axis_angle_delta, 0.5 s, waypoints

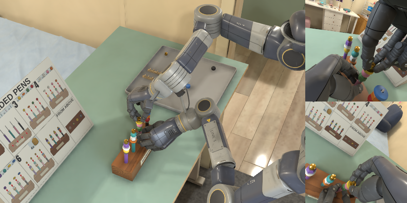R 543 -86 157, 0 2 -100, 91 -41 -1, 5, tips 15 37 124, 24 58 126, 7 56 125, -10 41 61, -22 40 55. L 539 -80 86, 74 -36 -58, -43 -90 0, 6, tips 15 -37 124, 21 -58 125, 4 -58 126, -12 -53 122, -27 -54 109. Base. Camera 393 808 1111, 9 -71 -70, -99 -12 0

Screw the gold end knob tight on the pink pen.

right position: 0.0 0.2 0.0; rotation: -0.02 0.02 -1.00 22.5; gripper: 1.2; thumb: 0.0 -0.4 0.0; index: 0.0 0.4 0.0; middle: 0.0 0.4 0.0; ring: 0.0 0.0 0.0; little: 0.0 0.0 0.0
left position: 0.0 0.2 0.0; rotation: -0.78 -0.62 0.05 0.3; gripper: 0.0; thumb: 0.2 -1.3 -0.4; index: -0.1 0.9 -0.4; middle: 0.0 0.5 -0.1; ring: 0.0 0.0 0.0; little: 0.0 -0.1 0.0
base: 0.0 0.0 0.0
